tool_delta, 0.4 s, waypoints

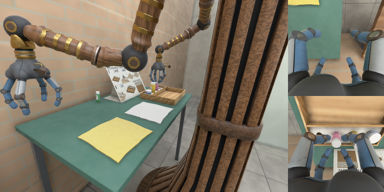R 138 249 1266, 0 100 0, -96 0 -28, 55, tips 0 -37 179, 37 0 179, 0 38 179, -37 0 179. L -442 218 520, 0 100 0, 26 0 -96, 130, tips 0 75 179, 74 0 179, 0 -75 179, -74 0 179. Base. Camera 378, 1 31 95, 100 -4 0

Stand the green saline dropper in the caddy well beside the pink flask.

R503511370500500500500t500500500i500500500m500500500r500500500 L500501500500500500501t500500501i500500500m500500500r500500500 B500500500
